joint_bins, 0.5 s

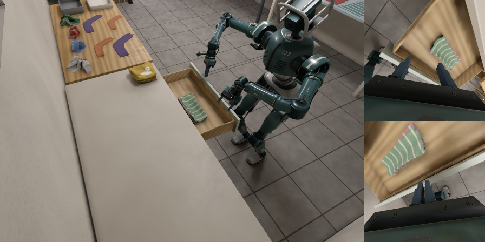R joints 71 81 -83 124 -101 60 -116, 402 -293 880, 29 23 -93, -29 -90 -32, 5. L joints 88 33 -91 102 84 -71 -78, 482 53 922, 16 -26 -95, 51 -81 30, 66. Torso joints 366. Base. Camera 1133 765 1879, -29 -57 -77, -90 44 1

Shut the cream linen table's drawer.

112 142 119 173 72 117 162 1 134 145 128 150 132 121 132 163 127 128 128 128
